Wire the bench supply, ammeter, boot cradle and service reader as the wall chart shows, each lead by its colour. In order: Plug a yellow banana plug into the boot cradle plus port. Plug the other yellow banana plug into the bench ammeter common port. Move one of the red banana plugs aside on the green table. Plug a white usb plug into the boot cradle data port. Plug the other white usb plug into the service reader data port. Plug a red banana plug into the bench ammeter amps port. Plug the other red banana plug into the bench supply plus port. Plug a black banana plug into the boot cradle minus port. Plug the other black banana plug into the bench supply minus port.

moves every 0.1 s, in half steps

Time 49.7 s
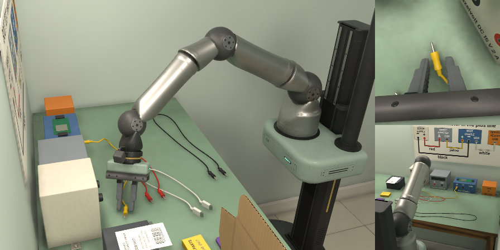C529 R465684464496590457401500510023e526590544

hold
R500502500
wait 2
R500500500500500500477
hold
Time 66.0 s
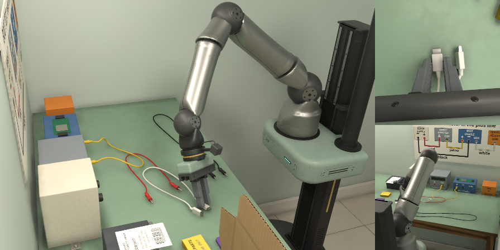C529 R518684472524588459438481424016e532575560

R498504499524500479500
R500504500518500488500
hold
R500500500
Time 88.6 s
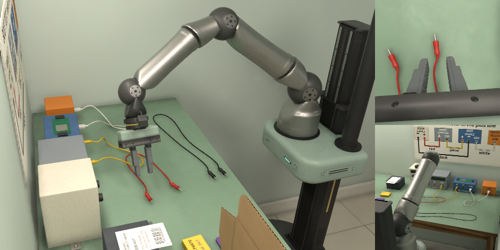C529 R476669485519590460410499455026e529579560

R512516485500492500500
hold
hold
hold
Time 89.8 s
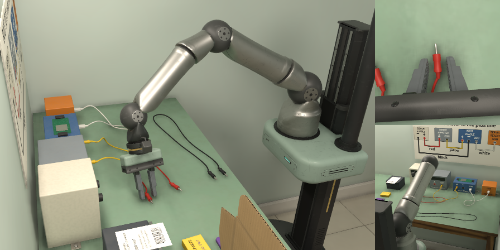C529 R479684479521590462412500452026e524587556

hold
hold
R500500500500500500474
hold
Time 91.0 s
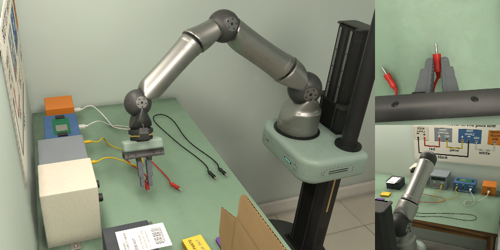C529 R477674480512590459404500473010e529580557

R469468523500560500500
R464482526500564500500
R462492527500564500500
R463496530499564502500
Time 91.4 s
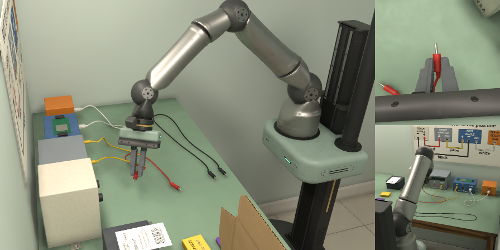C529 R470670485494590457401500515010e536571557

R463498530499564502500
R465500530500564500500
R465502530500564500500
R465504530500566500500
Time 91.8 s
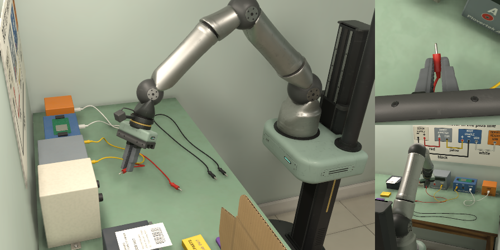C529 R461670492472590467424500565010e542567551

R461508529502566501500
R456512526502564501500
R453516514500554500500e507530427
R452518502500536500500
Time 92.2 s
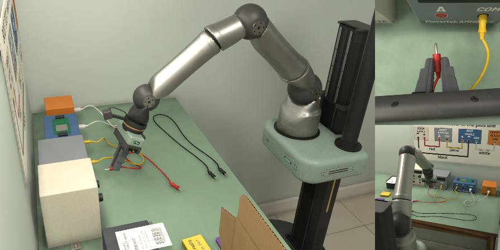C529 R452672497461590481457501590010e545570536

R460518494502520501500
R473512493502510501500
R487506494499504502500
hold
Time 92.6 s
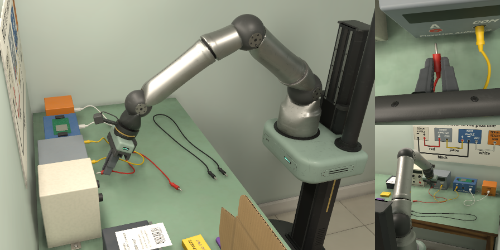C529 R446675495459590485466500594010e543576530

R498500501
hold
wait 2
R498500499
R494500498501500498500
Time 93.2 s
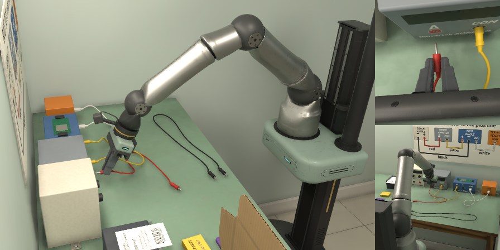C529 R446675495459590485466500594010e543577531

R490502497
R488502497
R491502496
R491500496
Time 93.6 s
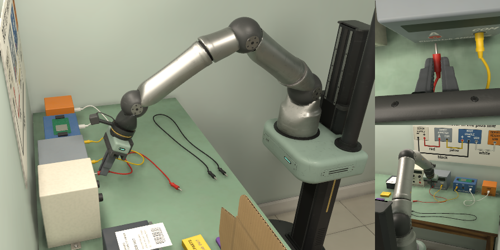C529 R443676494460590485466500594010e541579530

R488498497
R488500497
R489500495
R491500496
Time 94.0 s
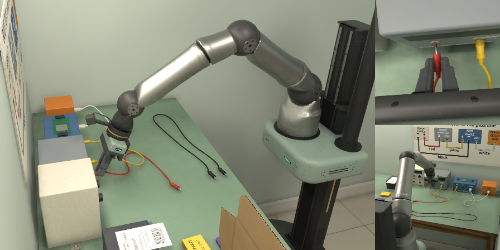C529 R441676494460590485466500594010e540581530

R488500497
R489500495
R487500494
R487500494
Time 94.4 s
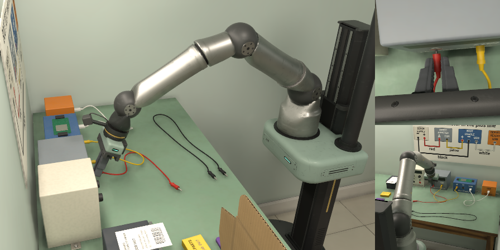C529 R439676493460591486466500594010e539582529

R485500494
R483500493
R479500492
R481500493
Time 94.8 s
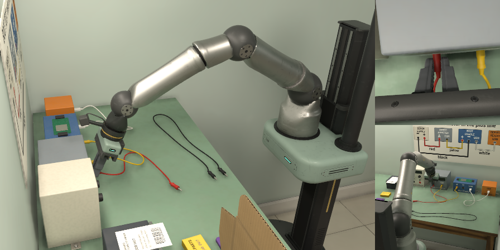C529 R438676492461591486466500594010e537584529

R477500492
R498502499500500500500
R496502499499500504500
hold
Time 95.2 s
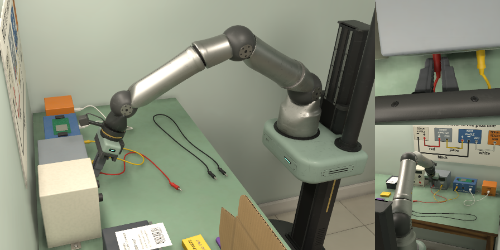C529 R438676492461591486466500594010e538584529

hold
hold
hold
R496500499499500502500
hold
hold
hold
R500500500500500500500
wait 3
R500500500500500500516
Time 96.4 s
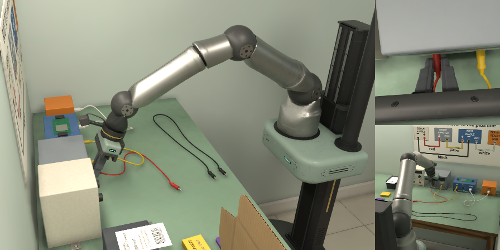C529 R438676492461591486466500594010e538584529

hold
hold
hold
R502498501500498500500
R506492502499496502500
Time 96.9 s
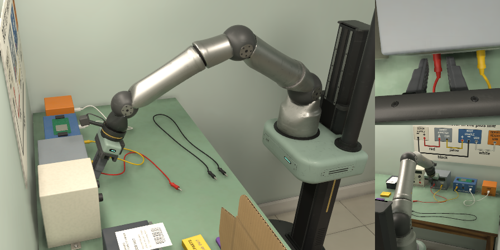C529 R438675492461591486466500594026e538584529

R515482504499490502500
R531468508499482502500
R545462510500470500500
R556466507500452500500
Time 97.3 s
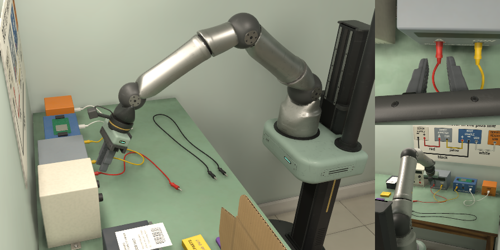C529 R444669494462590480453499588026e541575536

R557474503500440500500
R556480498500436500500
R555488496500436500500
R555494496498436499500
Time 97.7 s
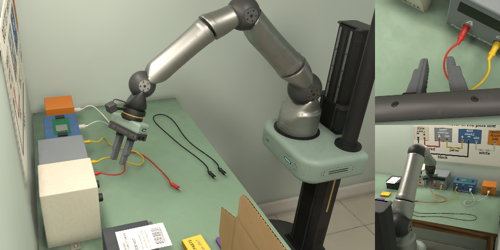C529 R455665494472590467422499562026e542567551

R554496498498436499500
R552498497500434500500
R552500497500434500500
R552502499499436498500
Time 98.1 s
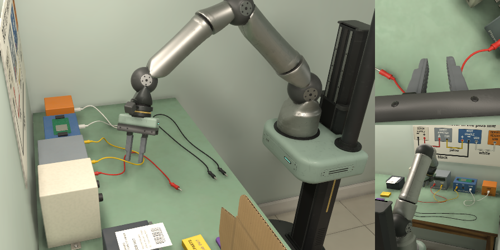C529 R467664494491590457401498517026e539567562

R553504502499436498500
R553506502500436500500
R553508502500436500500
R553512504501436498500
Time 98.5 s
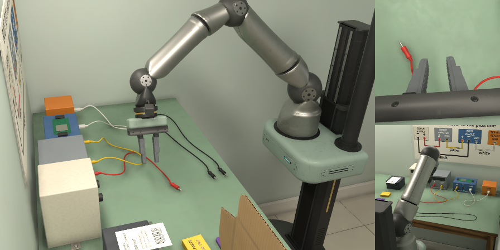C529 R479665494512590458405498468026e535570567

R554518506501440498500
R555524504500450500500
R548526504498462499500
R534522503501478498500
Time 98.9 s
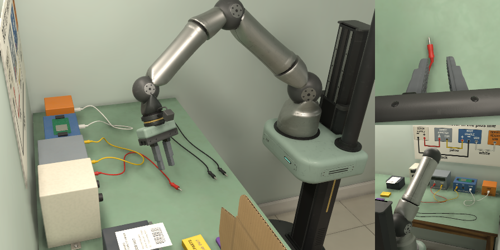C529 R492670496530589467428499430026e533573568

R518514503500492500500
R508506500500498500500
hold
hold
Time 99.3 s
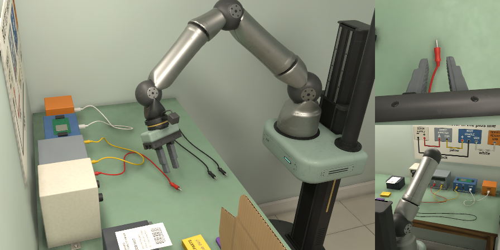C529 R494672496532589469431499427026e533573567

hold
R503518497500500500497
R508536492501500498500e491512485
R513548489501502498500e488516482
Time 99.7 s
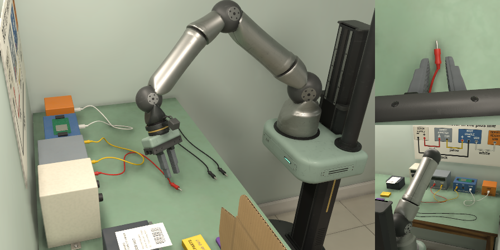C529 R495676495532589469431500427023e532574566

R514552487e485520488
R508540494e487518493
R503524497e491512496
Re496506499
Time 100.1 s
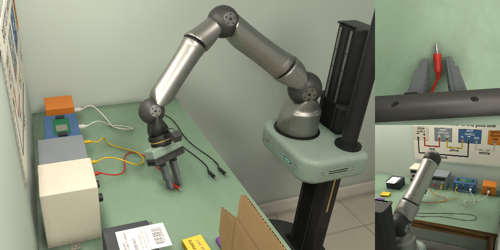C529 R497685494532589469431500428023e529578564

R500502500
hold
hold
R500500500502500501477
hold
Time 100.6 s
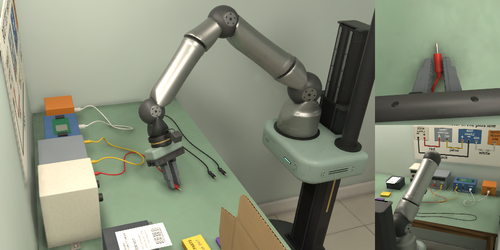C529 R497685494532590469431500428010e529578564

hold
hold
R500494500500502500500
R498486499500506500500
R497468497498512499500
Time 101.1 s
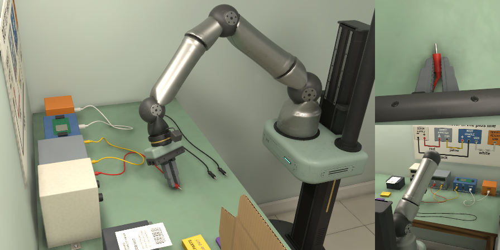C529 R497684494532590469430500429010e530577564

R497450495498520499500
R489444489500536500500
R473452476501554498500
R463468468501562498500
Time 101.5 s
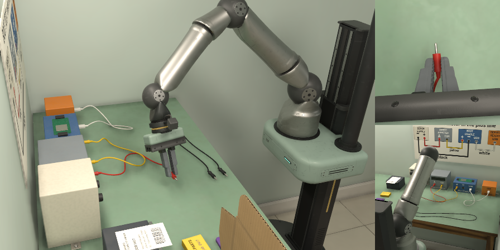C529 R494672490522589461413500451010e536570565

R460482465500564500500
R458490464499566502500
R457496466499568502500
R457496466499566502500
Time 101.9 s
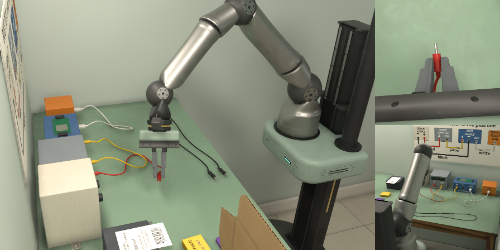C529 R486670483503589455400500493010e541566558

R459498468500566500500
R459502468500566500500
R458504470499566502500
R460506471499566502500
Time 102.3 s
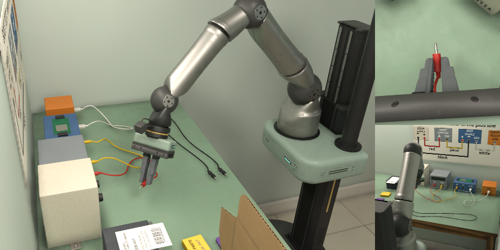C529 R476670475479589460413501548010e547565544

R460508473500568500500
R456512472502568501500
R449514472502566501500
R449516472501554502500
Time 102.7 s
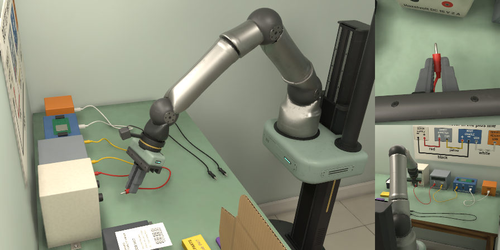C529 R466672469462589476448501585010e554572523

R452518479501536502500
R460518485500520500500
R471514492500510500500
R485508496
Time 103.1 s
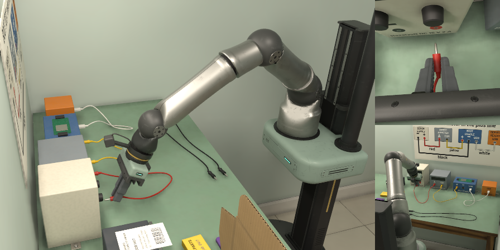C529 R458675465458589484464500593010e553582513

R494502498499502502500
hold
hold
hold
R499500498
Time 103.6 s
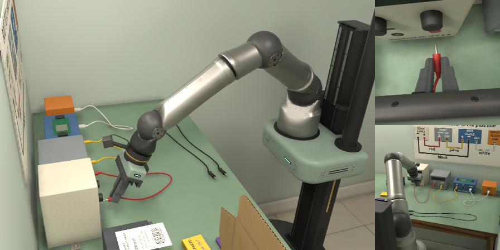C529 R456676465457589484466500594010e553583513

R495500497501500498500
R490500497
R488498497
R490498497
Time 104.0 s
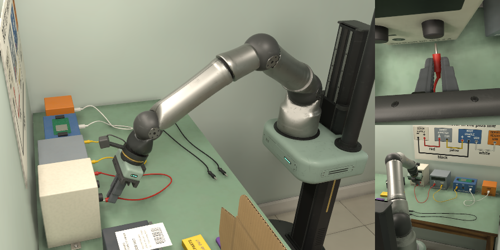C529 R455676464458589484466500594010e552585513

R488500497
R488500497
R488500497
R489500495
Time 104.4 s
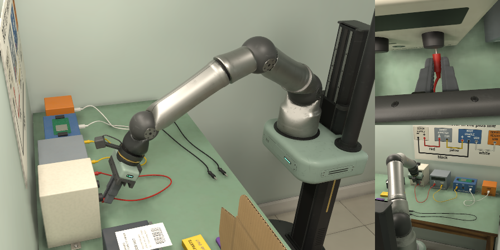C529 R452676464458589484466500594010e550587513

R491500496
R489500495
R487500494
R486500492
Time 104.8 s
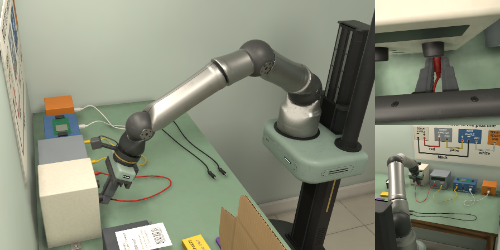C529 R450676463458590485466500594010e548589512

R487500493
R486500492
R482500491
R480500491
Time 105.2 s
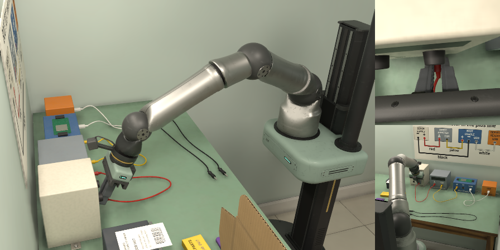C529 R449676462459590485466500594010e547591512

R482500491
R478500490
R499502498499500502500
hold
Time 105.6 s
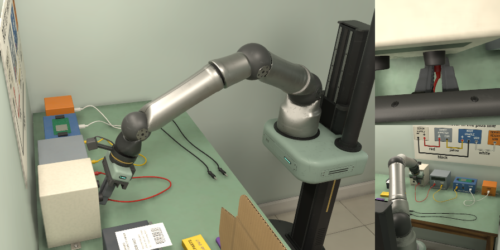C529 R449676462459590486466500594010e547591512

hold
hold
hold
hold
R499500498497498503500
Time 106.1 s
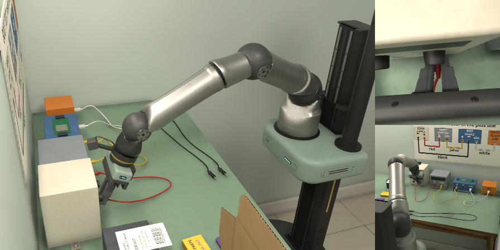C529 R449676462458590485466500594010e547591512

R501500498
hold
R502500499500500500500
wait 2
R500500500500500500516
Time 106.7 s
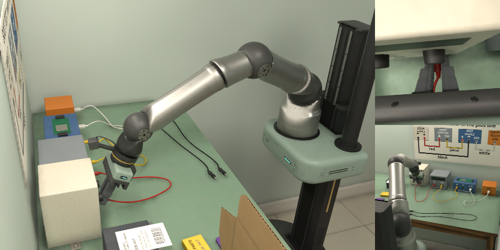C529 R449676462458589485466500594010e547590512

hold
R502500501
hold
R504496501500498500500
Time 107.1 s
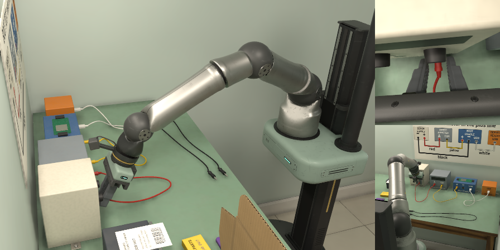C529 R449676462458589485466500594026e547590512

R510490503500494500500
R521478508500488500500
R536464512500482500500
R552460522500472500500
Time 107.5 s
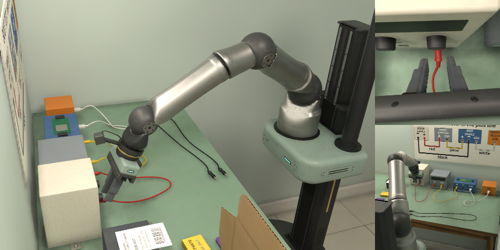C529 R452672463459589482460500592026e550583516

R567464534501460498500
R580474548501450498500
R589480556501446498500
R592484559501442498500
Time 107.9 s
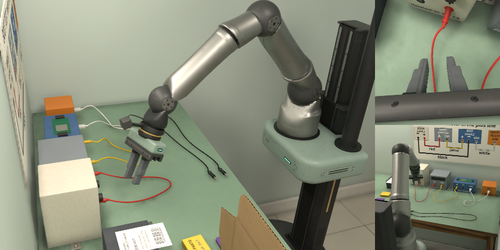C529 R470665474468589468429500571026e554565535

R594486560500440500500
R593490562500440500500
R595494562501440498500
R595500562501440496500
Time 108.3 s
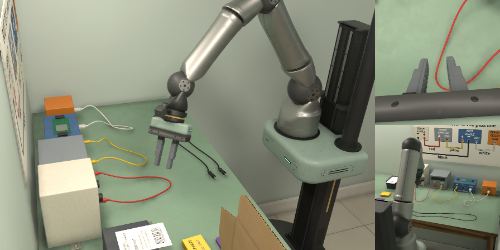C529 R488662486482589459407499538026e556555557

R595504564501438498500
R595508564501438498500e521482555
R594510566501438498500
R595514564501438498500
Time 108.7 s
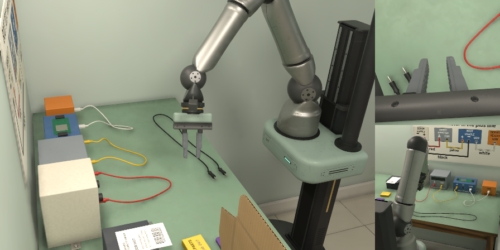C529 R511664502505590456401499486026e561550570

R590516565501440498500
R580520558501448498500
R564526546501460498500
R545528533501472498500
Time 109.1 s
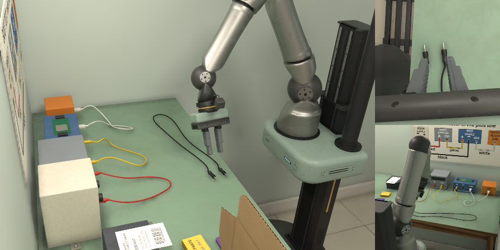C529 R529668515521590462414499450026e564549576

R528522520501484498500
R514514510501492498500
R505506503
hold
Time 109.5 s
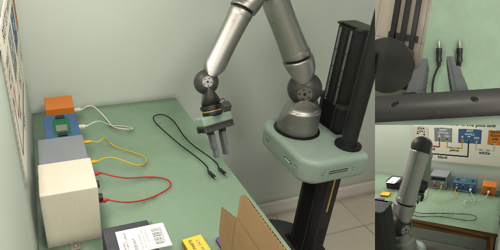C529 R533671518525590464418500443026e562550577

hold
R501516496500506500497
R502536492500510500500
R505550489500510500500
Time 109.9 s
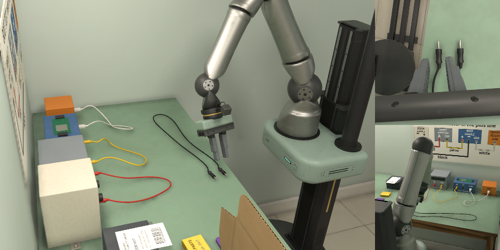C529 R533674517524590463416500445023e559551577

R505554489500510500500
R504540493
R501522498
R500510500
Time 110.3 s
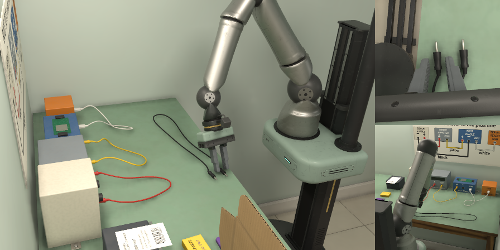C529 R534684516523590462414500450023e552556577

hold
hold
hold
R500500500500500500477
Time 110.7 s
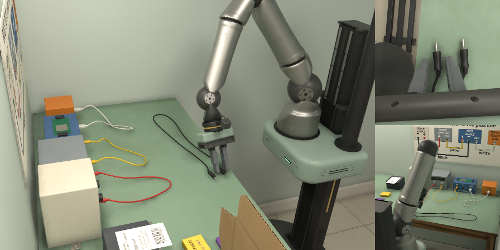C529 R534684516522590462414500450020e551556577

hold
hold
hold
R500494500500502500500
R500486500500504500500
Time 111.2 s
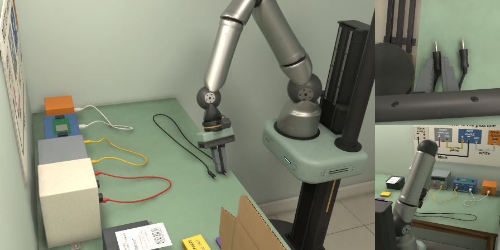C529 R534684516522590461413500450010e552556577

R498470499500510500500
R494450498500518500500
R477442508500528500500
R445450521500538500500
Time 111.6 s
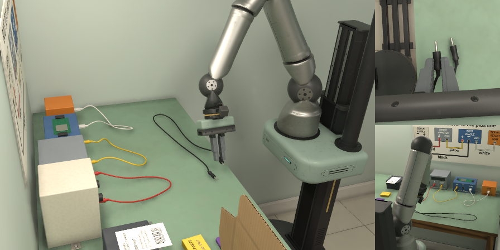C529 R530673517515590458406500466010e562550577

R418466530501542498500
R403480537500544500500
R396488541500544500500
R394490542500546500500
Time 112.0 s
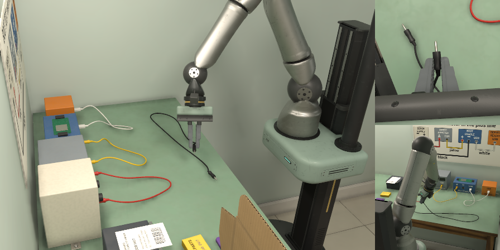C529 R508669525501590456400501499010e563549579

R394492542499546502500
R396494543499546502500
R395498545500546500500
R395500545500546500500
